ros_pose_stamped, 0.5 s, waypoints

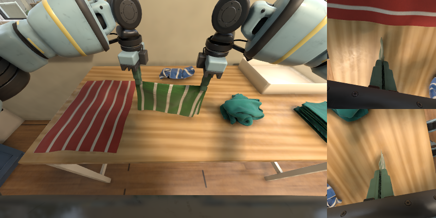R 531 -147 996, 0 1 -100, -98 17 0, 2. L 569 99 994, 0 0 -100, 99 -17 0, 2. Base. Head 0 50. Camera 209 0 1252, 64 0 -77, 0 -100 0
right_pose: {position: {x: 0.5315, y: -0.1470, z: 0.9957}, orientation: {x: -0.643, y: 0.766, z: 0.003, w: 0.004}}
right_gripper: {position: 0.0022}
left_pose: {position: {x: 0.5693, y: 0.0991, z: 0.9938}, orientation: {x: -0.765, y: -0.644, z: 0.000, w: 0.002}}
left_gripper: {position: 0.0022}
base: {forward: 0.0000, left: 0.0000, turn_left: 0.000}
head: {pan: 0.002, tilt: 0.874}

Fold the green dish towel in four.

right_pose: {position: {x: 0.5304, y: -0.1545, z: 0.9996}, orientation: {x: -0.568, y: 0.823, z: 0.003, w: 0.005}}
right_gripper: {position: 0.0000}
left_pose: {position: {x: 0.6118, y: 0.0736, z: 0.9971}, orientation: {x: -0.822, y: -0.569, z: -0.001, w: 0.001}}
left_gripper: {position: 0.0000}
base: {forward: -0.0001, left: -0.0001, turn_left: 0.000}
head: {pan: 0.003, tilt: 0.874}
